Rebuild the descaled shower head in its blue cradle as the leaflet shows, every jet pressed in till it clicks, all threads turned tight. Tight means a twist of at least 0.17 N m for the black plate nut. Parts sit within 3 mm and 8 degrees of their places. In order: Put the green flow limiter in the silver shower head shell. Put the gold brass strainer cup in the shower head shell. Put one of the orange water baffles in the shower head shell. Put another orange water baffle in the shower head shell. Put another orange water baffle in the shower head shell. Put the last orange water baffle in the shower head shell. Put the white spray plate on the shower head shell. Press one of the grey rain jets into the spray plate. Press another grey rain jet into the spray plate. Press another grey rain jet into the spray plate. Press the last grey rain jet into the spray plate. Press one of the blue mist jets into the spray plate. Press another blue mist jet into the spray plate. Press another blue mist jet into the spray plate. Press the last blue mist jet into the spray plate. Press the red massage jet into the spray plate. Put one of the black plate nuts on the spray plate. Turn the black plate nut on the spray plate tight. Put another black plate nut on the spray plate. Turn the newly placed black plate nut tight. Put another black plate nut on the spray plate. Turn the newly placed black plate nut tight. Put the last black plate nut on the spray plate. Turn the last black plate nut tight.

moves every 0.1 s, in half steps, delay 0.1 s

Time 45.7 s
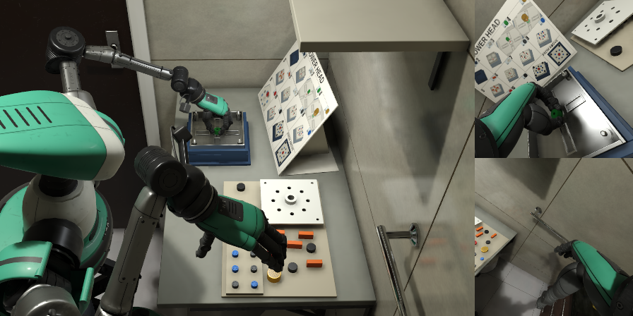C543 R500670375500600501600500501096t515488623i521606624m504606625r487607622l472604602e444689333 L484774571502600505400503499016t516471624i524442625m507437625r490457556l478458551e381696562

L500478500t499506500i500488500m500493500r500501503l500501503
L500468500496500499500t499504500m500496500r500502507l501502506
L499464502492498501500i499498500
L499474502492498501500r500500504l500500503
Lr500500502l500500502
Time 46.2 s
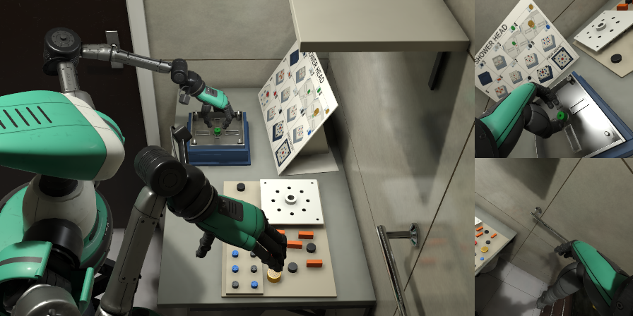C543 R500670375500600501600500502096t515488623i521606624m504606625r487607622l472604602e444689333 L484767571502600501400503498031t515476625i524431625m507430625r490459563l479460557e379696561

L500500500t500499500r500500502l500500502
L500502500498500499500
hold
hold
hold
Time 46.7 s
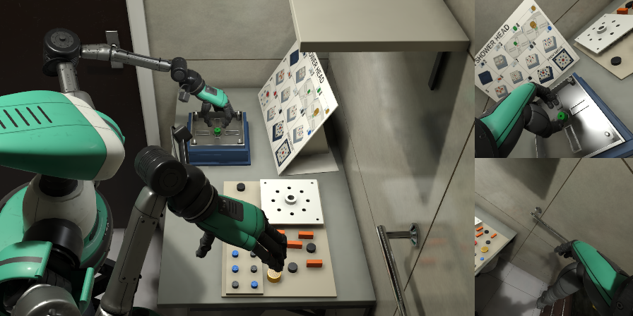C543 R500670375500600501600500502096t515488623i521606624m504606625r487607622l472604602e444689333 L484767571503600500400503498030t515475625i524431625m507430625r490459565l479460559e379697561

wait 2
L501490496t500506500i500494500m500495500
L503480490500502500500t500508500i500492500m500492500
L508476472500506500500
L514480452500512500500
L523486430500518500500
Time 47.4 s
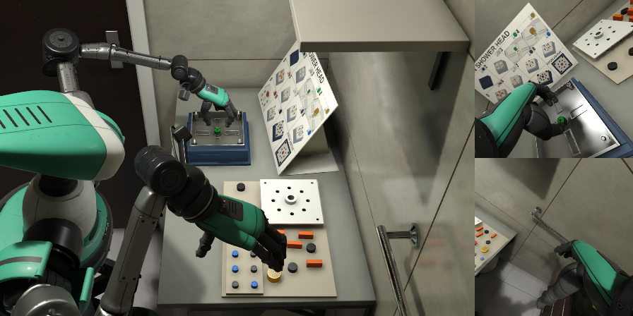C543 R500670375500600501600500501096t515488623i521606624m504606625r487607622l472604602e444689333 L486763565503600500400503503045t515483625i524423625m507422625r490459565l479460559e379696561

L528492414499520502500
L530496402499522502500
L533498397500524500500
L532500394500526500500
L532502394498526499500
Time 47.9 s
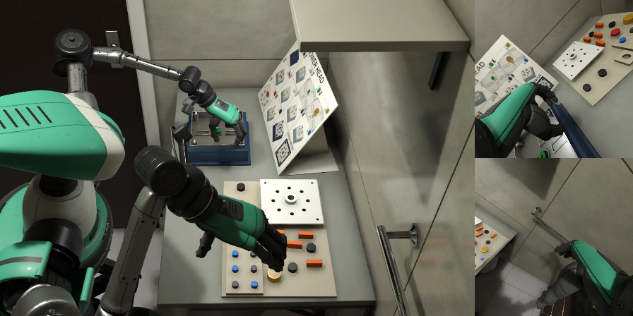C543 R500670375500600501600500501096t515488623i521606624m504606625r487607622l472604602e444689333 L494762539502600500403502524046t515483625i524423625m507422625r490459565l479460559e389701566

L532504394498524499500
L532504394500524500500
L534504395500526500500
L534506395498526499500
L532508394498524499500
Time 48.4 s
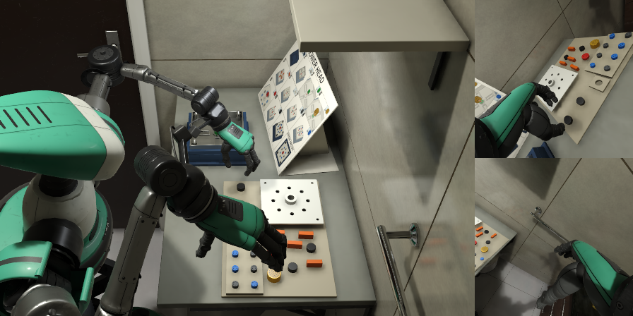C543 R500670375500600501600500501096t515488623i521606624m504606625r487607622l472604602e444689333 L502764511502600499411502546046t515483625i524423625m507422625r490459565l479460559e410721570

L532508394500524500500e603602474
L534508392500526500500
L532508391500526500500
L531510392500526500500
L532510394498524499500
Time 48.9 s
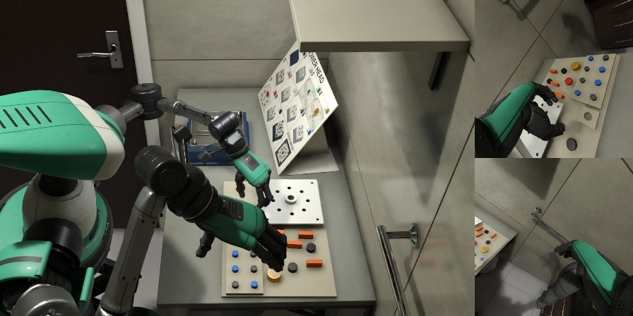C543 R500670375500600501600500501096t515488623i521606624m504606625r487607622l472604602e444688333 L511766483501600499424501565046t515483625i524423625m507422625r490459565l479460559e437743558

L532512394498524499500
L530512394498524499500
L530514397498524499500
L529516401498524499500
L526518414500522500500e550504435
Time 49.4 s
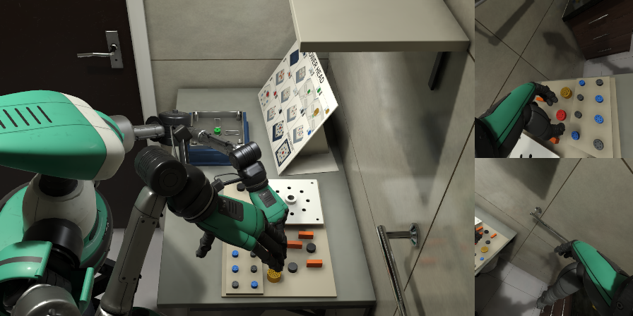C543 R500670375500600500600500501096t515488623i521606624m504606625r487607622l472604602e444688333 L520770455501600498441502580046t515483625i524423625m507422625r490459565l479460559e457751538

L522520427500518500500
L517524446498512499500
L510526464498508499500
L504522483
L502518494
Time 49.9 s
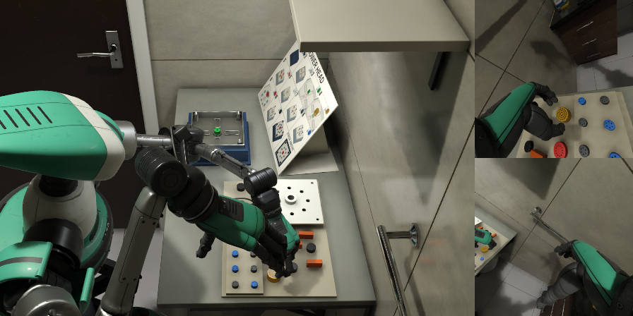C543 R500670375500600501600500501096t515488623i521606624m504606625r487607622l472604602e444689333 L524776442500600499450501586046t515483625i524423625m507422625r490459565l479460559e463752528

L500510500
L499504502
hold
L500500500
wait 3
L500504500498502499500
